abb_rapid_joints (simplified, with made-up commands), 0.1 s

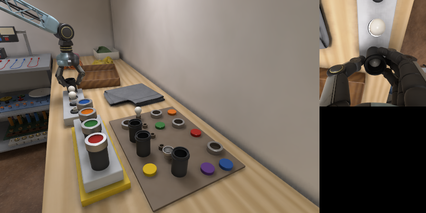R joints -36 66 -54 86 -119 -61 23, 811 64 908, -2 4 -100, -54 84 5, 50, tips 0 -32 175, 30 21 175, 0 41 179, -30 24 176. Torso joints 583. Camera -123 -554 1279, 88 9 -46, 11 -99 2
MoveAbsJ [-36.0,66.1,-53.7,86.2,-119.3,-61.5,22.9], v10, fine, tool0;
g_MoveTo 49.6;
Set_thumb [0.0,-31.9,174.6];
Set_index [30.3,21.3,175.3];
Set_middle [0.0,41.0,178.6];
Set_ring [-30.3,23.8,176.0];
Set_torso [583.4];

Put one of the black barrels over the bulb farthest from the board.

MoveAbsJ [-36.0,66.3,-53.6,86.2,-119.3,-61.3,22.9], v20, fine, tool0;
g_MoveTo 56.0;
Set_thumb [0.0,-36.9,174.6];
Set_index [30.3,27.3,176.3];
Set_middle [0.0,45.0,178.6];
Set_ring [-30.3,29.8,176.0];
